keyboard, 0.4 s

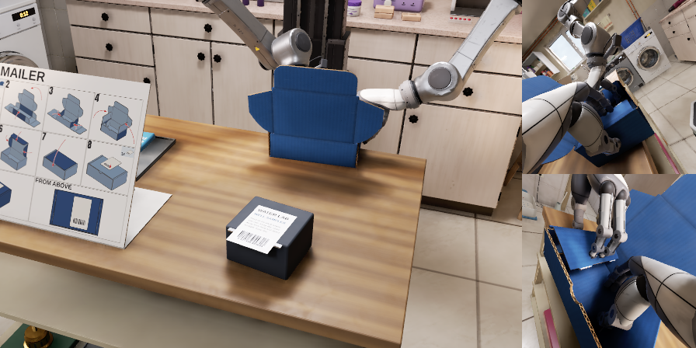R 117 591 1152, -6 100 -3, 29 -1 -96, 50, tips 13 18 134, 26 84 136, 7 84 135, -11 44 72. L 228 553 1135, -38 92 7, 90 38 -23, 54, tips 13 -17 134, 26 -85 135, 7 -89 136, -11 -43 71. Base. Camera 1410, 1 51 86, 100 -1 0

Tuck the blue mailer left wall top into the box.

R> z5 L> d2 f8 s1 k7 q1 l8 x5 thumb 1 -3 0 index 0 -5 1
